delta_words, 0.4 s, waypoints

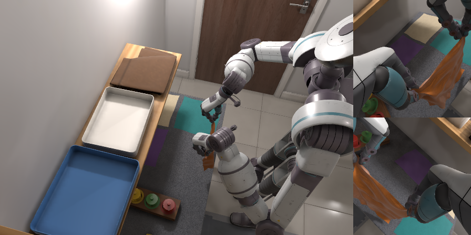R 232 1280 902, 19 98 -5, -98 18 -4, 0, tips 19 50 153, 30 60 154, 6 59 154. L 184 1293 719, 18 98 -5, 79 -17 -59, 0, tips 21 -43 153, 30 -61 154, 6 -57 153. Base. Camera 1522, 3 82 58, 100 -4 0

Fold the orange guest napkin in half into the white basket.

R right 35 down 6 near 8 tipnear 2 ccw 3 tipright 5 open 1t506530487i498480491m501491496 L right 33 down 8 near 10 cw 7 tipright 6t503471489i499521490m500507496 B500500500
